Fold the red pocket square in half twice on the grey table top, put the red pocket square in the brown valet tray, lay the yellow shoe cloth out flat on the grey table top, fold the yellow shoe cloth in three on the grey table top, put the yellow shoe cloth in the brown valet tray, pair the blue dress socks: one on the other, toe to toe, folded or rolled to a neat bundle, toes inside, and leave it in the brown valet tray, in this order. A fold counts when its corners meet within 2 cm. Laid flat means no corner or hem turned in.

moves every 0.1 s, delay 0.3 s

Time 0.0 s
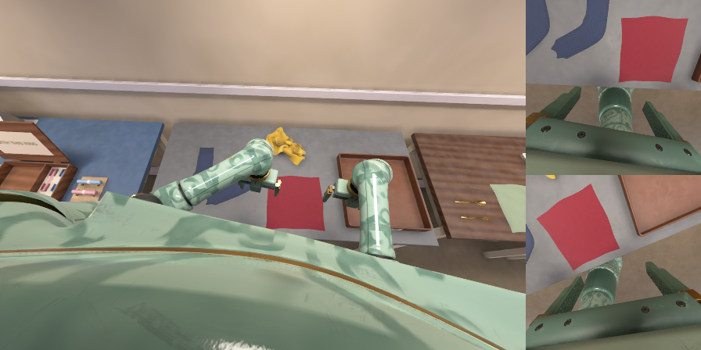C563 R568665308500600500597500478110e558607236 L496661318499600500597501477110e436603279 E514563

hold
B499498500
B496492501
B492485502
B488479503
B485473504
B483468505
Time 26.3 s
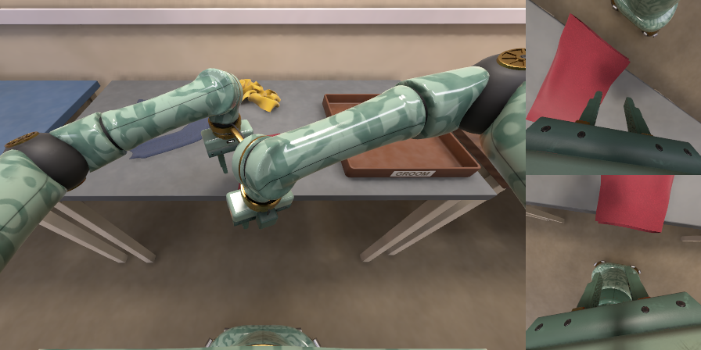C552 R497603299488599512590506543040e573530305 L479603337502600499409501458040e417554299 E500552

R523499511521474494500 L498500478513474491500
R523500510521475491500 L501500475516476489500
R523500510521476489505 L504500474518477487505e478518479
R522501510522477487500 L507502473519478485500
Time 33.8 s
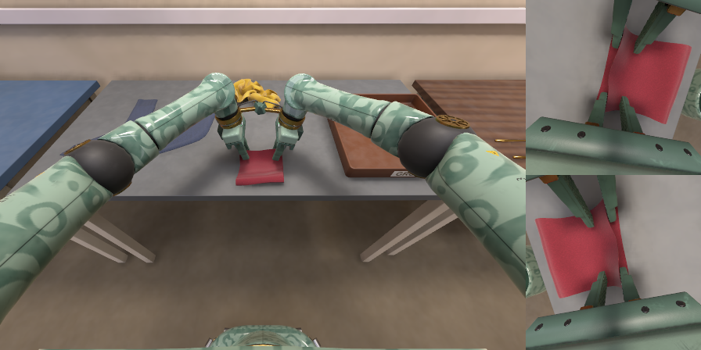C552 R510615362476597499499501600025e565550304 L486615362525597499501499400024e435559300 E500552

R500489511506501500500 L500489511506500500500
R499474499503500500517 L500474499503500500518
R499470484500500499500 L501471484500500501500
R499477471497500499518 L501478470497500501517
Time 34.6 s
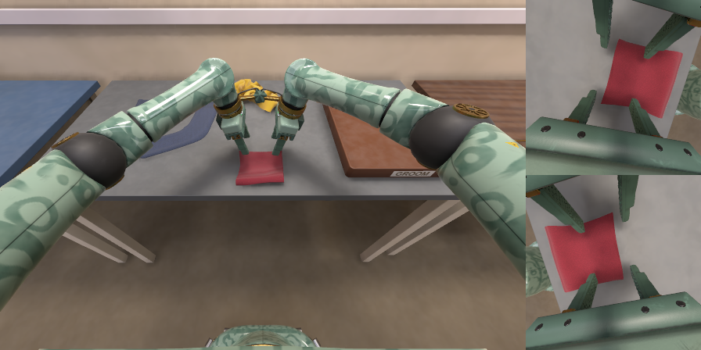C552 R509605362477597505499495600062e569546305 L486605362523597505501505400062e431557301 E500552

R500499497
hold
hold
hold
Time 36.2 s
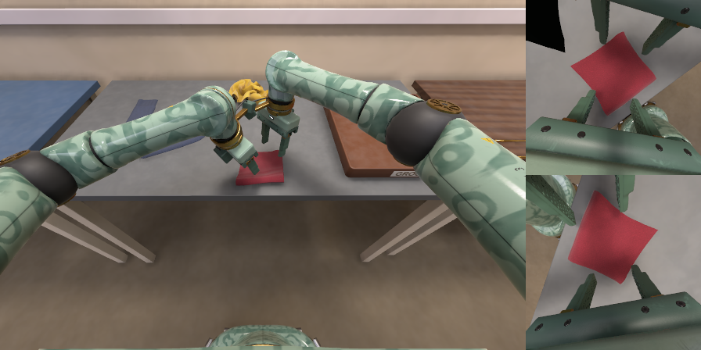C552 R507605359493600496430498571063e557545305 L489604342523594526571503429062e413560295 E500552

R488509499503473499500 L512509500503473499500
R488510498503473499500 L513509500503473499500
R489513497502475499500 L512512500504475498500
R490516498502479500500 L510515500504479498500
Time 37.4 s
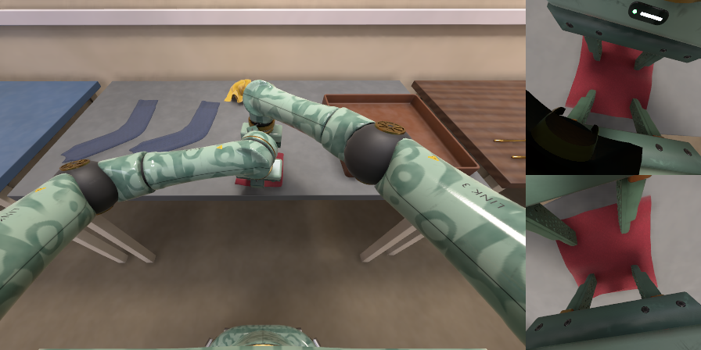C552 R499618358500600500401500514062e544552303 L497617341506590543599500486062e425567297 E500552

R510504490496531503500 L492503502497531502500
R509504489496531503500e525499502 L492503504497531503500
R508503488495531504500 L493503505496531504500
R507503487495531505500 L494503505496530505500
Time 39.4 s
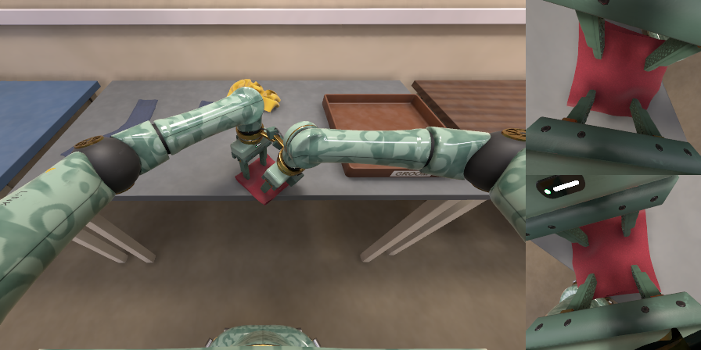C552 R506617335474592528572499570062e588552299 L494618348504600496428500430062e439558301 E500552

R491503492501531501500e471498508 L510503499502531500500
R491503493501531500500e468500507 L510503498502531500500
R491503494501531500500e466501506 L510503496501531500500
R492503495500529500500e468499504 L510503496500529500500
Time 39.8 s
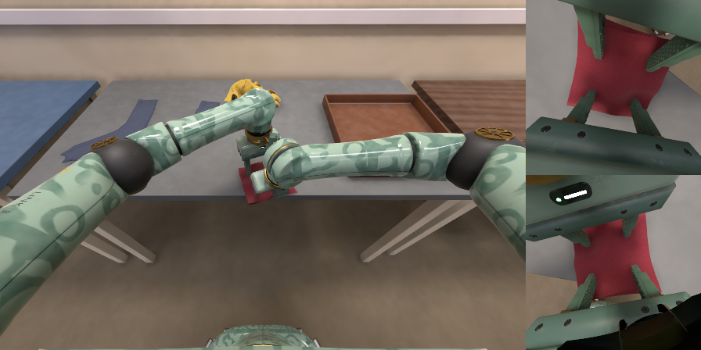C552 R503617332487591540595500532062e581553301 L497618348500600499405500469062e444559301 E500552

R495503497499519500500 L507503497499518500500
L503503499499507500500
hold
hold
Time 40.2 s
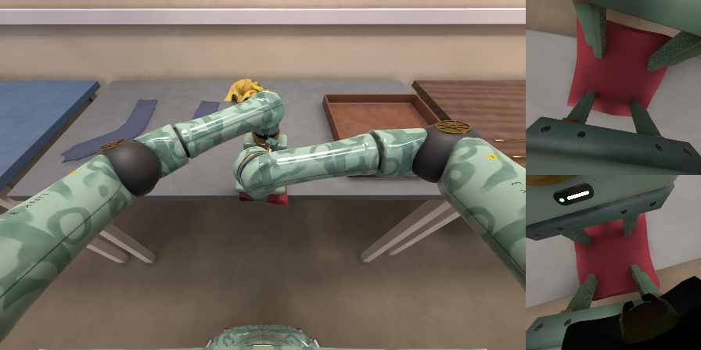C552 R500617330505590544599500488062e567552304 L501618347500600500401500512062e447560301 E500552

R501481498499497500500 L499480499500498499500
R504461496498493500500 L496460498499493499500
R510463492496482499500 L490462497499481499500
R516479486494470498500 L484478495498470499500
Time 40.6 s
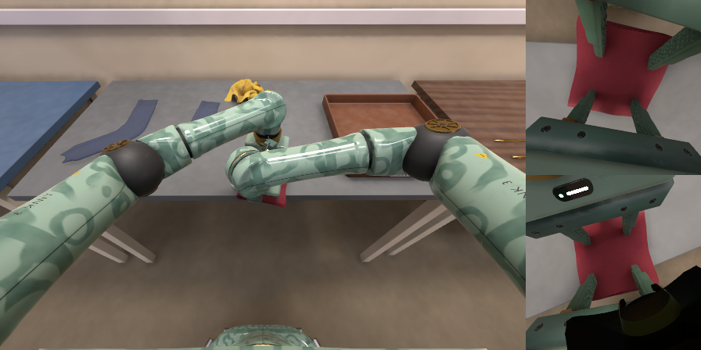C552 R499617330508590543598500482062e565552304 L502618347500600500402500518062e447560301 E500552

R520490485495464499500 L482490495497464499500
R520494485497464499500 L481493494497463499500
R520495485500464499500 L481494491499463498500e469491500
R519496485503463498497 L481495487502464497497
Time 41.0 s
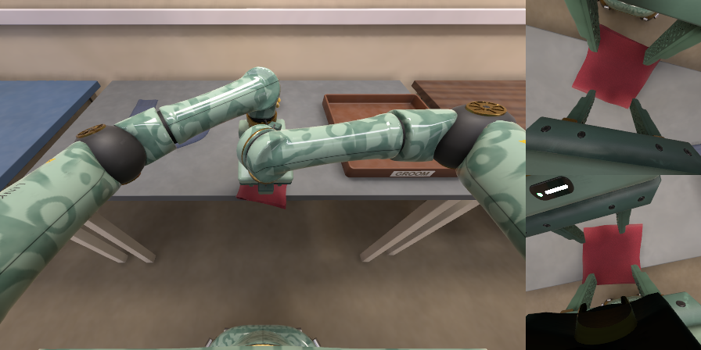C552 R503604326498592539600498509063e576545304 L498605346501600499400501492062e440553303 E500552

R518497487507464496500 L482496482505466495500
R517498488512467494497 L482497476509468493500
R515499489517470491500 L483499469515470490500
R514501490520472488497 L485500463519473487494
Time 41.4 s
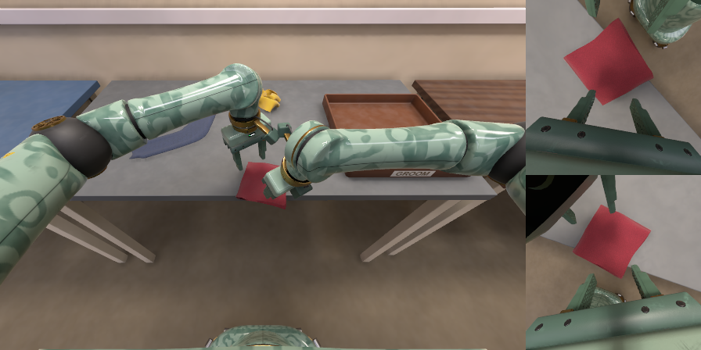C552 R511602320480592533580496559059e594548297 L490602342505600501420505441059e427550302 E500552

R513502491522474486500 L487501459521475485500
R513503493523476485500 L488502460521477483500
R508507495525480484500 L493506465523481482500
R502511498528484485497 L498511473527485483497
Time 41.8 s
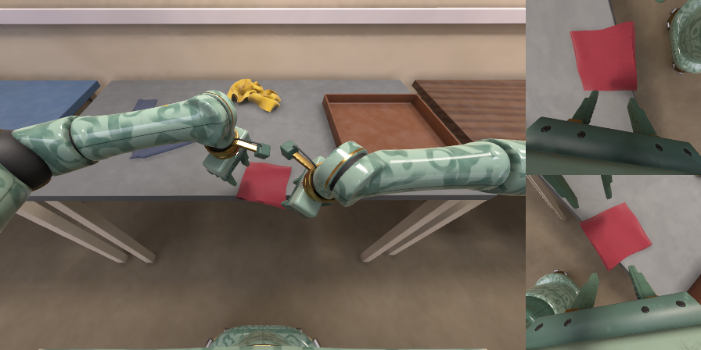C552 R518601315474587543544471585053e604550291 L483602330513595527455530416053e407552295 E500552

R493517502531490489500 L506517485530490486500
R487522505534495494500 L514522496533495491500
R481527508536498497500e469548493 L520527503535498496500
R479528508535500499500e463545493 L522528506536499499500
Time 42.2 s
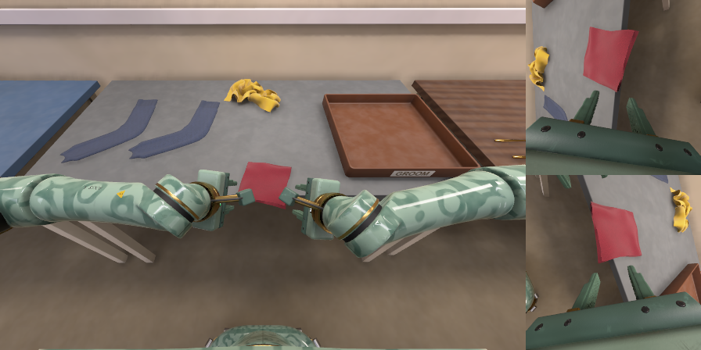C552 R521604313475572565507434575050e606556288 L480604316522574563491566425050e396565283 E500552

R484518503524500500500 L516518503524500500500
L507508500510501501500
R499501500
hold
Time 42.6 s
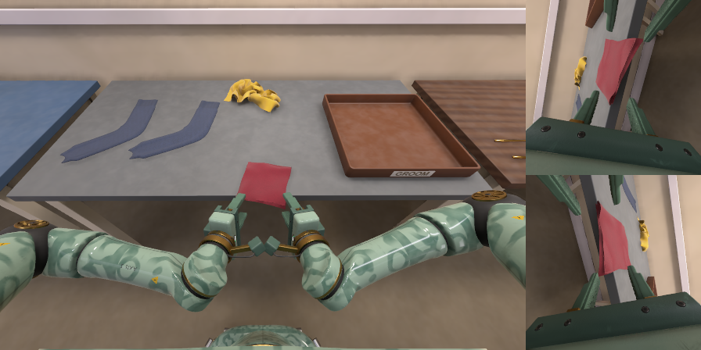C552 R514615316475533591499406534050e594575286 L487615316523533592501594466050e404584275 E500552

L500500501
hold
hold
R500500500 L500500501
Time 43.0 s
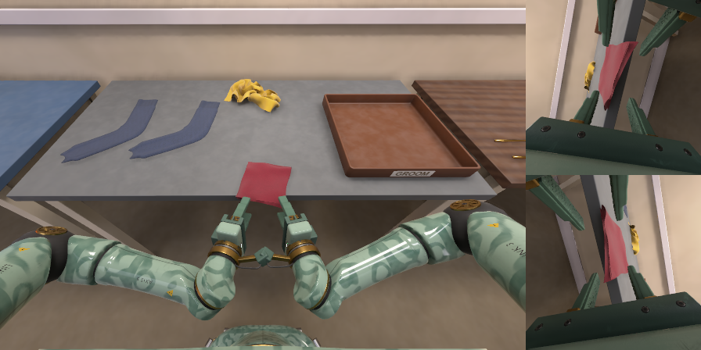C552 R512617316475525594499403526050e591578285 L489617316524525594500597474050e407586274 E500552

hold
hold
hold
R509487497485500501497 L488487497485500500497
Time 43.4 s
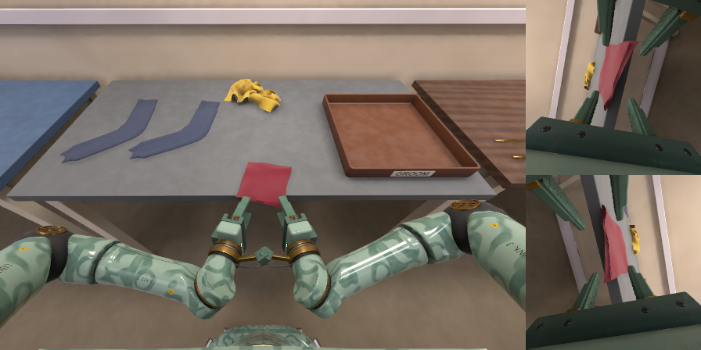C552 R512617316475525593499403526050e591578285 L489617317524525594500597474050e407586274 E500552

R518475494469500501500e532462507 L477475493469500500495e469470506
R519471493464500501500e533449510 L476471493464500500500e470461511
R516475496464500501497 L481475498464501502500e479458516
R510482507463501501500 L490482510464502504500e491454524
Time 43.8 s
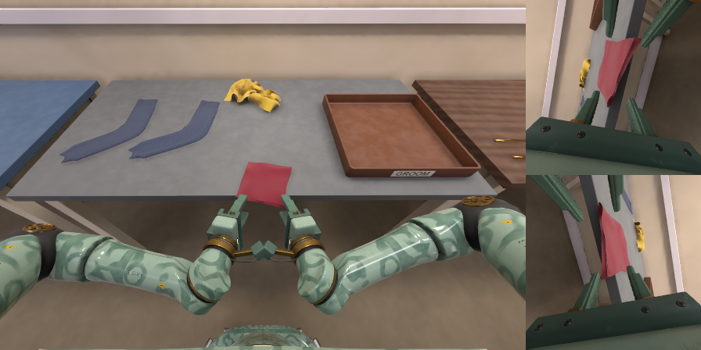C552 R515614316475539589500408540047e594576285 L486613316523539589500592460045e404584274 E500552

R503488518463503502500 L499488523463503504500e504454529
R496493529464505504500 L508493535464504505500e519462532
R491497535466505504500 L515497542467505504500
R488500537469506504500 L519501543470505504500
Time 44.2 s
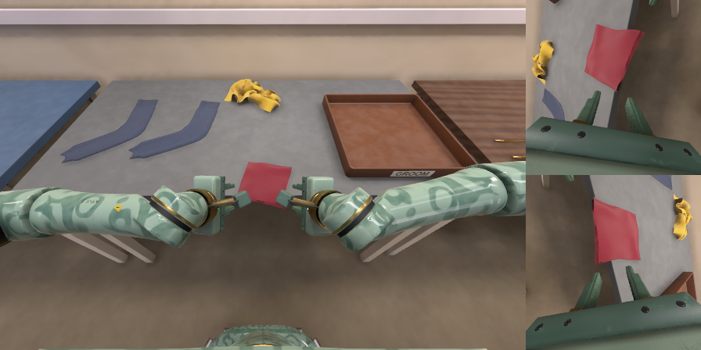C552 R521605317476578557501441581044e605554290 L479605318523579557497559420045e395567281 E500552

R487503535472507503500 L520503541473505503500
R484514525480507503500 L521514528480506503500
R481528512490508503500 L521528514490508502500
R486532503497506502500 L515532504497506502500
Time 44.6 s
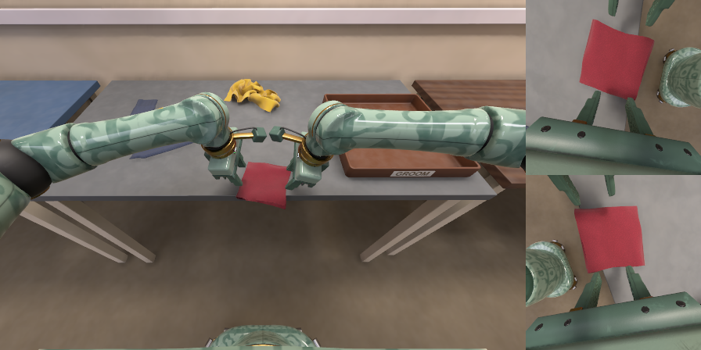C552 R517605332475595517511485598044e599542296 L486605335520597512488515402045e407554295 E500552

R494526500500503500500 L506527500
R499516501501497499500 L500517498501496500500
R500507502500490498500 L499506497501490498500
R501504504500486497500 L498503495500486497497
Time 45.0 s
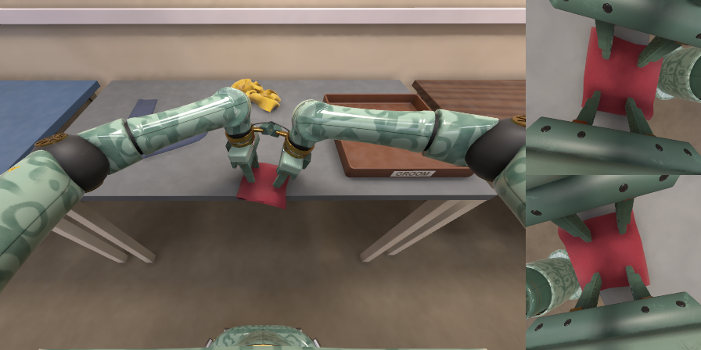C552 R511615337473596505520501598044e588547300 L493615341517598496479499402045e425556300 E500552

R501504505500486496500 L499503496499485496496
R501504504500490497500 L499503497499489497500
R501504502500495499500 L500503498500495499503
hold
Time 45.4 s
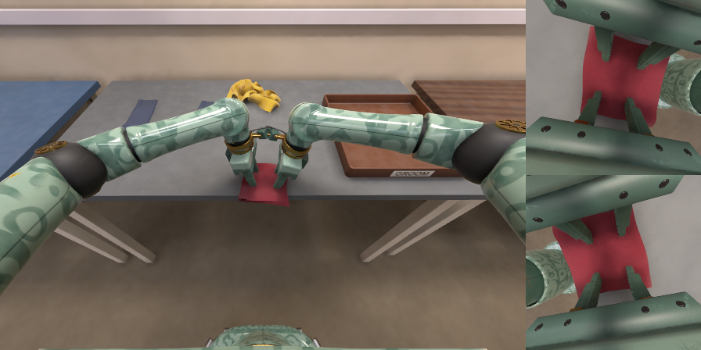C552 R510617339476597502506500600044e585550301 L493617340521598499494500400041e424559299 E500552

hold
L499503499
hold
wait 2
R502482498501500499500 L499480497501500500500
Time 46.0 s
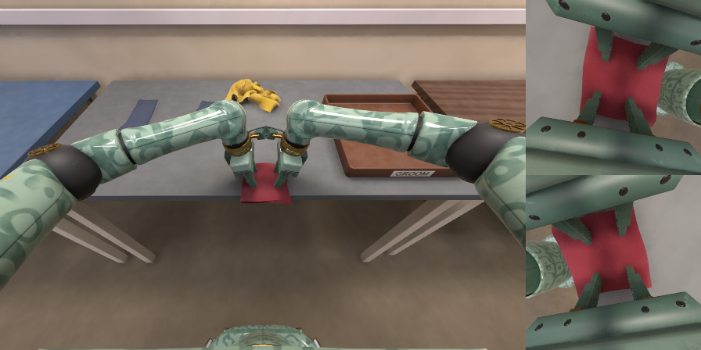C552 R510617340477597500499500600044e583550302 L493617340523597501501500400044e421560298 E500552

R505462494504500499503 L496461493504500500503
R511464481515500500503 L489464480514500500500
R518481466524500500500 L482481465524501500500
R521491458529500501500 L479491457529501500500
R521495457532499501500 L479495456531501499503
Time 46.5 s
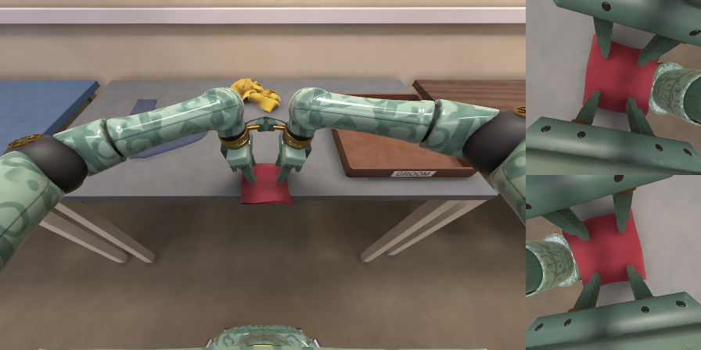C552 R512607338478597505499495600047e586545301 L492607338523597506501506400047e418555298 E500552

R516501461534499501500 L484501461533501499500
R509505469535500501503 L491506469535500499500
R498513483536500501500 L502513482536500498500
R488520495537500501500 L512520494537500498500
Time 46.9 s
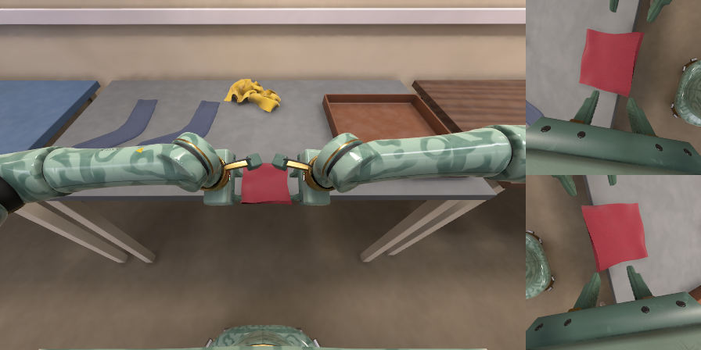C552 R521604321476586546498452588047e604544293 L483604321523586546500548412050e400556290 E500552

R481526503538501500500 L519526502538499499500
R478527505536501500500 L522526505536499500500e532538490
R484518502524500500500 L516517502524501500500
L507506499510501500500
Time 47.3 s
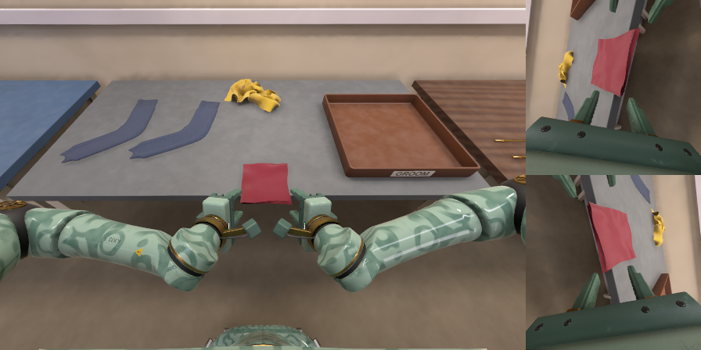C552 R519611315475551583499415552050e603564287 L485611316524551583500585448050e400574280 E500552

hold
hold
hold
R500500500501500500500
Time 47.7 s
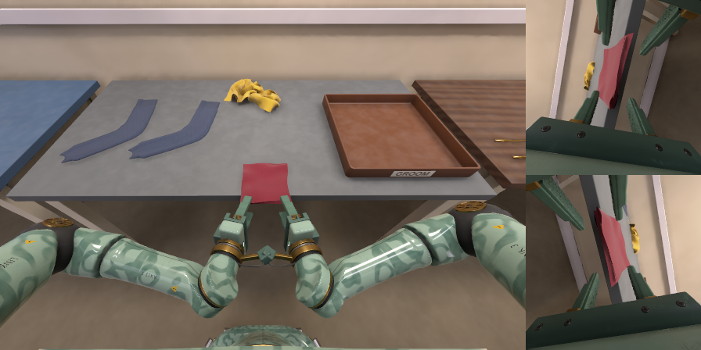C552 R513617317475525593500404526050e593579284 L490617317523525594500597474050e409585277 E500552

L500500499
hold
L500500499
hold
hold
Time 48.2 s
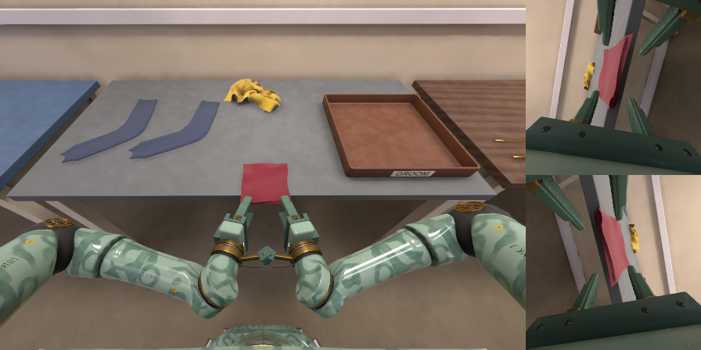C552 R513617317475525594500403525050e593579284 L490617317523525594500597474050e409585277 E500552

R499504510500500500510 L499504509500500499510
R499508520e495491509 L498507519
R499506524e495488511 L498506524500500500500
R500501521499500500480e498489510 L499501522500500501480
R500494508e501493505 L500494509
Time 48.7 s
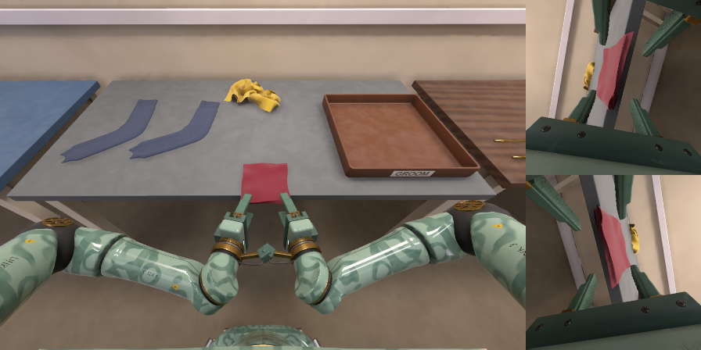C552 R513618320475525594500403525060e592578285 L490618319523525594501597474060e409584278 E500552

R500488497500500500484 L500489497500500500486
R500489495 L500489494
R500493498500500500487 L500493497500500500487
R500499500 L500499500
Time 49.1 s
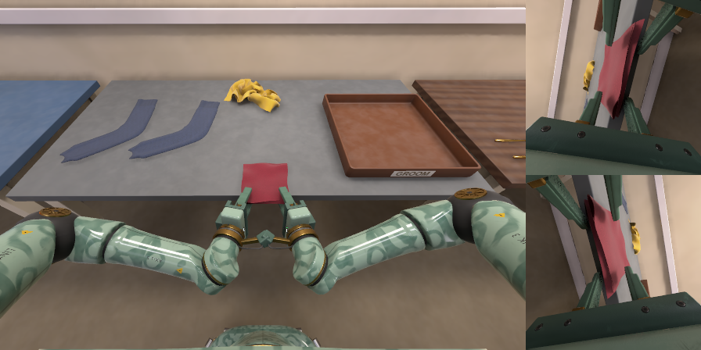C552 R513618325475526593500404526027e591574288 L490617325523525594500597474027e409581281 E500552

R500504499500500500487 L500504500500500500487
R500507498 L500506499
R500506499 L500506499
L500504499
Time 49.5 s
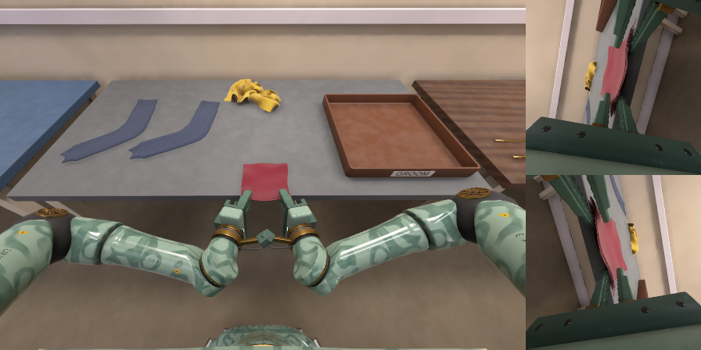C552 R513616325475525594500403526003e592574288 L490616325523525594500597474003e408581280 E500552

hold
R500503500 L500503499
hold
hold
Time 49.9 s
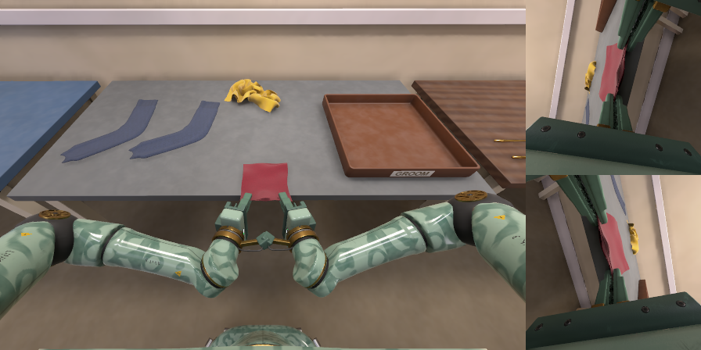C552 R513617325475524594500403525003e591575287 L490617325523524594500597475003e409582280 E500552

R501488507484500500500e508476511 L499488507484500500500e493481512
R501473514471500500500e515452520 L499473514471500500500e488463522
R500462518466499500500 L500462518467501501500e489452525
R500458518468499500500 L500458518469501501500e494449525
R499454519472499500500 L500455519472500500500
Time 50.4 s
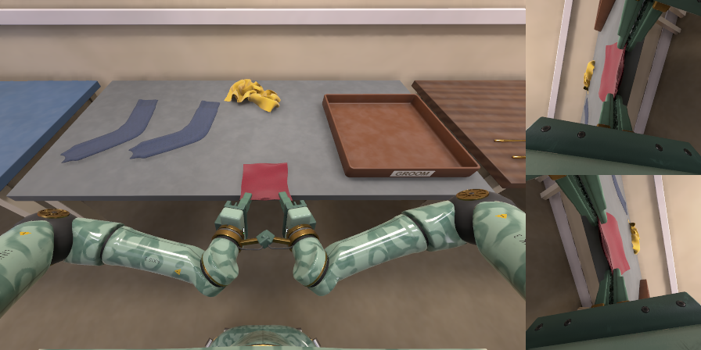C552 R513616326476531592500405532003e593572289 L489615326523531592501595468003e408579282 E500552

R499454520475500500500 L500455520475500500500
R500453521477500500500 L500454521477500500500
R500453521478500500500 L500454521478500500500
R500453521478500500500 L500454521478499501500
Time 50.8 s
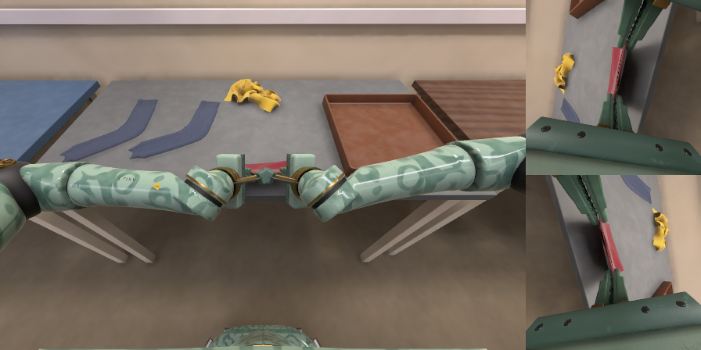C552 R513599334475568569499429570003e597545296 L489598334524568569500571430003e404558292 E500552

R499456519480500500500 L500456520480499501500
R499472511487500501500 L500472512487500500500
R499490503 L500490503
hold
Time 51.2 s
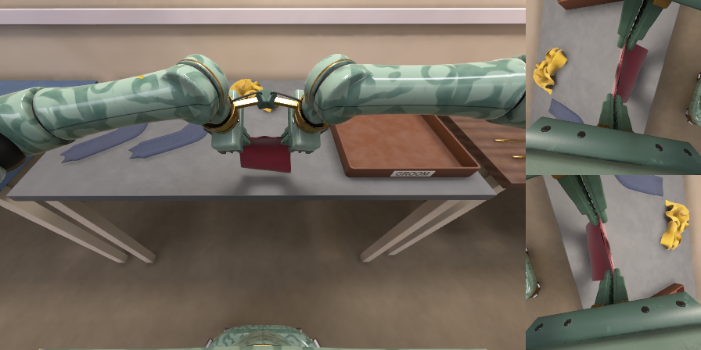C552 R513579344476587543499455589003e595526298 L489579343524587544501545411003e408539298 E500552

hold
hold
hold
R500500498
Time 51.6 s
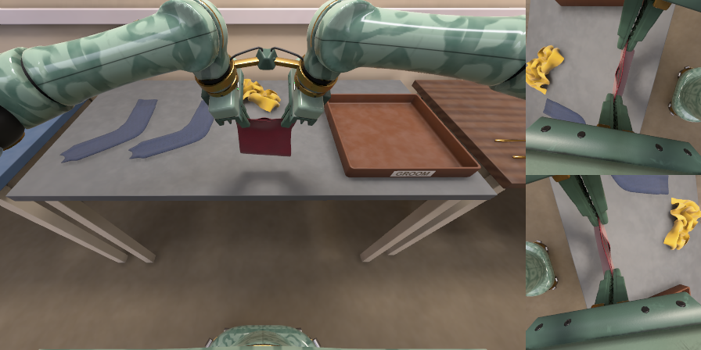C552 R513572347475591533499466594003e592522298 L489571346524591533500534406003e411533299 E500552

hold
hold
hold
hold
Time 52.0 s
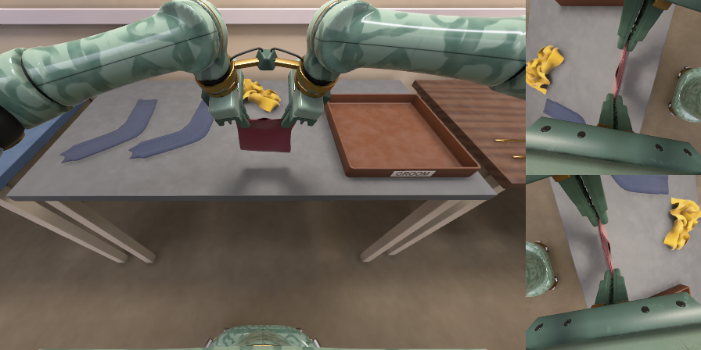C552 R513572347475591533500466594003e593522298 L489572346524591533501534406003e411533299 E500552

hold
hold
hold
hold
